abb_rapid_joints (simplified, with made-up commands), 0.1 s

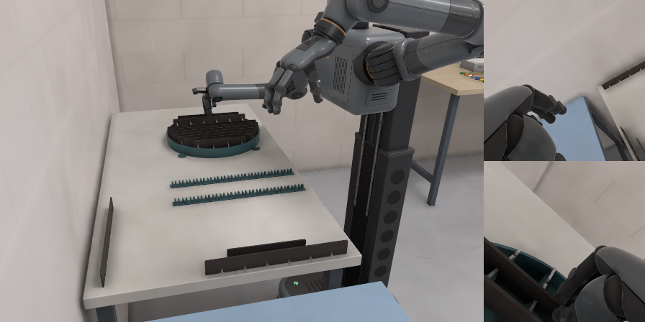R joints -9 39 10 97 1 -93 86, 390 -622 68, -3 -4 -100, -6 -100 4, 0, tips 17 40 123, 24 55 125, 6 54 124, -13 42 57. L joints 69 126 -57 106 -68 64 -171, 470 415 454, 0 1 -100, -100 -9 -1, 96, tips 17 13 122, 29 -106 123, 6 -107 125, -18 -107 121. Torso joints 752. Base. Camera 850 1176 725, -29 -85 -44, -94 33 0
T_ROB_R: MoveAbsJ [-8.9,39.4,9.5,97.2,0.8,-92.7,85.7], v10, fine, tool0;
T_ROB_R: g_MoveTo 0.0;
T_ROB_R: Set_thumb [16.6,39.8,122.6];
T_ROB_R: Set_index [24.2,54.6,124.6];
T_ROB_R: Set_middle [5.6,54.0,124.3];
T_ROB_R: Set_ring [-13.5,42.0,57.0];
T_ROB_L: MoveAbsJ [69.0,125.7,-56.6,105.8,-68.5,63.6,-170.7], v10, fine, tool0;
T_ROB_L: g_MoveTo 96.0;
T_ROB_L: Set_thumb [16.9,12.6,122.0];
T_ROB_L: Set_index [29.1,-106.0,123.5];
T_ROB_L: Set_middle [5.6,-106.9,124.6];
T_ROB_L: Set_ring [-18.0,-107.0,121.0];
Set_torso [751.5];
Set_base [0.0,0.0,0.0];

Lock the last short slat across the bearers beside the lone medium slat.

T_ROB_R: MoveAbsJ [-9.0,39.3,9.5,97.2,0.6,-92.6,85.7], v20, fine, tool0;
T_ROB_R: Set_thumb [19.8,64.8,110.8];
T_ROB_R: Set_index [23.2,39.5,117.9];
T_ROB_R: Set_middle [5.6,41.9,116.9];
T_ROB_R: Set_ring [-13.2,41.2,57.7];
T_ROB_L: MoveAbsJ [69.0,125.8,-56.7,105.8,-68.3,63.5,-170.8], v10, fine, tool0;
Set_base [0.0,-0.1,0.0];
